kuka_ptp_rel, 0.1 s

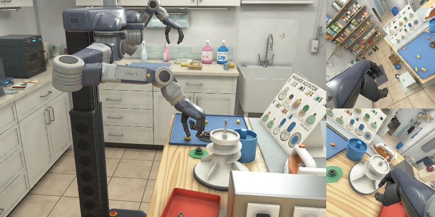R joints 96 82 -104 117 57 -49 34, 410 -361 182, 0 0 -100, 100 -4 0, 7, tips 15 31 124, 15 63 125, 6 43 74, -10 40 66, -21 39 59. L joints 104 74 -34 116 94 -110 6, 281 421 406, 0 0 -100, -100 0 0, 40, tips 15 -19 124, 21 -74 125, 4 -75 125, -12 -75 122, -27 -77 109. Torso joints 744. Base. Camera 406 -1359 635, -10 94 -34, 99 10 0

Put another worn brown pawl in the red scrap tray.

R: PTP_REL {A1 -4.02, A2 -2.44, A3 -0.10, A4 1.83, A5 -5.24, A6 -4.69, A7 6.82}
R: GRIP(7.0)
L: GRIP(40.2)
